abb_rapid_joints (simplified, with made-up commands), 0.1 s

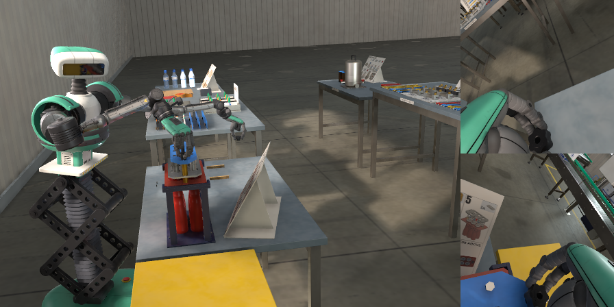R joints 98 60 -78 103 59 -90 69, 566 -294 342, 1 0 -100, 88 -48 0, 19, tips 5 28 123, 25 59 125, -1 64 125, -10 41 58, -21 41 52. L joints 70 41 -6 23 24 -54 -3, 617 650 155, 0 0 -100, -85 -53 0, 24, tips 15 -26 124, 24 -64 126, 6 -65 125, -10 -43 56, -22 -41 51. Torso joints 251. Base. Camera 1009 -1846 799, -17 95 -28, 99 16 -5
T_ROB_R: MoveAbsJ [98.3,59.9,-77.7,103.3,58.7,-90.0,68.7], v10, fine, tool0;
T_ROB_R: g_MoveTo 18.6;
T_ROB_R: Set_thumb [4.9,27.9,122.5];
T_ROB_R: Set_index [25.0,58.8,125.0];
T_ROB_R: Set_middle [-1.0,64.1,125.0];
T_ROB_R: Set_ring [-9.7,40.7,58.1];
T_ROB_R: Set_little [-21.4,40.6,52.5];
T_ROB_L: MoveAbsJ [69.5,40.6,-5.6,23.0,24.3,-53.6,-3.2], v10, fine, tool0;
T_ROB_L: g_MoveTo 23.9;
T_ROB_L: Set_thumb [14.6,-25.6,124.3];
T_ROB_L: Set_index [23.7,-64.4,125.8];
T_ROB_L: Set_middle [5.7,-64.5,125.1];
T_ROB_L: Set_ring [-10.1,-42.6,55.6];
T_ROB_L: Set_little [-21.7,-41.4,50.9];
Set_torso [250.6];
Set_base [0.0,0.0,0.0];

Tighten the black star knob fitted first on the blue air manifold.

T_ROB_R: MoveAbsJ [98.7,57.5,-78.3,102.1,56.3,-96.3,77.3], v100, fine, tool0;
T_ROB_R: g_MoveTo 3.6;
T_ROB_R: Set_thumb [27.1,64.6,105.8];
T_ROB_R: Set_index [20.4,41.1,117.1];
T_ROB_R: Set_middle [5.2,42.7,114.2];
T_ROB_R: Set_ring [-9.8,41.1,57.0];
T_ROB_R: Set_little [-21.3,41.4,51.5];
T_ROB_L: MoveAbsJ [67.7,40.9,-5.3,25.8,24.5,-54.8,-2.2], v150, fine, tool0;
T_ROB_L: g_MoveTo 9.4;
T_ROB_L: Set_thumb [16.1,-47.0,118.2];
T_ROB_L: Set_index [22.0,-54.0,122.6];
T_ROB_L: Set_middle [5.5,-53.2,120.3];
T_ROB_L: Set_ring [-10.5,-42.1,56.1];
T_ROB_L: Set_little [-21.0,-40.6,51.8];
Set_base [0.0,-0.1,0.0];
